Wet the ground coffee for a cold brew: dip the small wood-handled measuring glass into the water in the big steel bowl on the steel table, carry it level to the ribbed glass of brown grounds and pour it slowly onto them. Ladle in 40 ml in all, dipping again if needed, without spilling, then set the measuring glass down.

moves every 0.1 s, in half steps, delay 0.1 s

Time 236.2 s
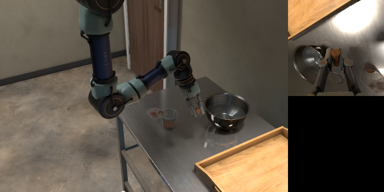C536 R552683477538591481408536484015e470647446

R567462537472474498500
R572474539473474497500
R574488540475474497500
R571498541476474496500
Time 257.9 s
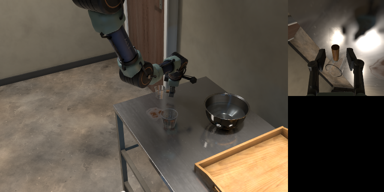C536 R529714556495591541483540410048e488640472

R503424479
R501420483
R501430487
R502444490
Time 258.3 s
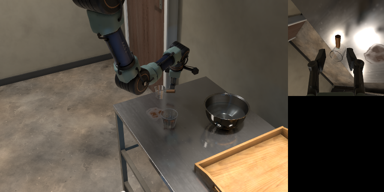C536 R529698551496591541483540410048e485643466

R501466494
R501486498
hold
R500500500
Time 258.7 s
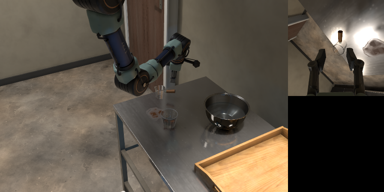C536 R530690549495591541483540410048e485643466

hold
hold
hold
hold
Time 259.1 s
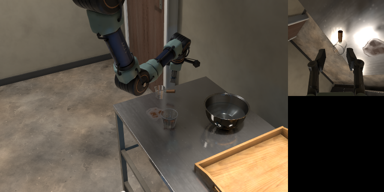C536 R530690549495591541483540410048e485643466

hold
hold
hold
hold
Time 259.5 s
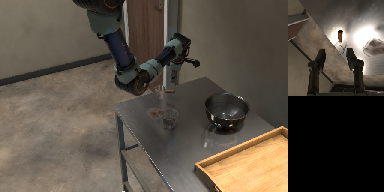C536 R530690549495591541483540410048e485643466

hold
hold
hold
hold
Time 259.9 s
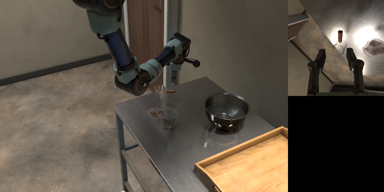C536 R530690549495591541483540410048e485643466

hold
hold
hold
hold
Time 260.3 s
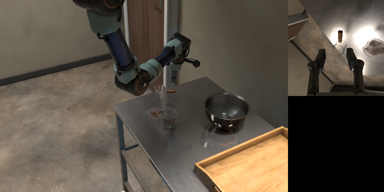C536 R530690549495591541483540410048e485643466

done
